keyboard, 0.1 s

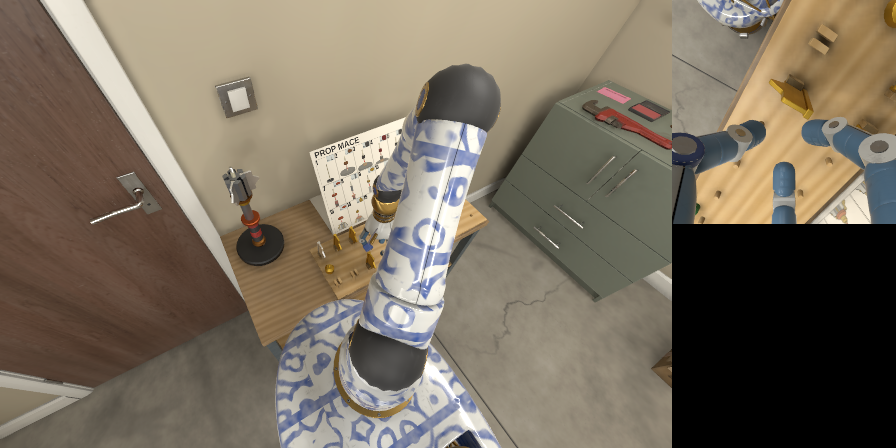R 127 757 462, 2 100 -3, -50 3 86, 32, tips 0 -24 147, 21 12 147, -21 12 147. Base. Head -29 54. Camera 867, 0 81 58, 100 0 0

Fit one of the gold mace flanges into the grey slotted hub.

-
